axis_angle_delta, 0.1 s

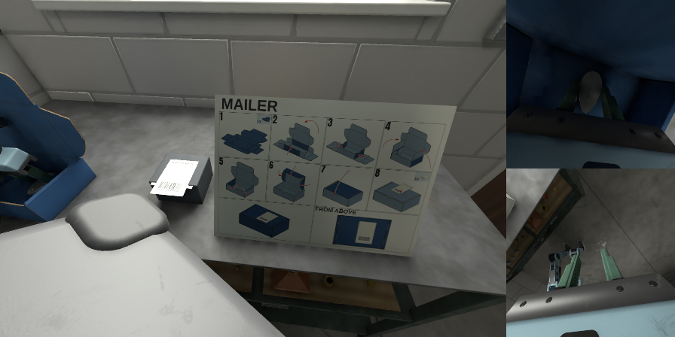R 365 -337 214, 0 1 -100, 0 -100 -1, 38. L 128 725 31, 25 17 -95, 56 -83 0, 39. Base. Head 37 44. Camera 190 50 423, 57 43 -70, 61 -80 0

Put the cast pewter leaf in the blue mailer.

right position: 0.0 0.0 0.0
left position: 0.4 0.2 -1.2; gripper: 4.9
base: 0.0 0.0 0.0
